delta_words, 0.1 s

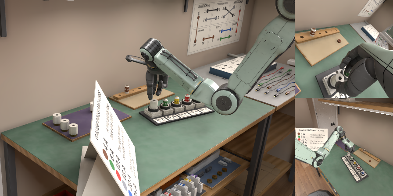R 75 612 1533, 0 100 0, 38 0 92, 38, tips 20 27 148, 31 85 149, 8 85 149, -13 48 79. Base. Camera 723, 3 38 92, 100 -8 0

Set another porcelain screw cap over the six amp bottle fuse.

R left 33 up 7 near 2 ccw 8 close 1t500500500i500500500m500499500r500500499 B500500500
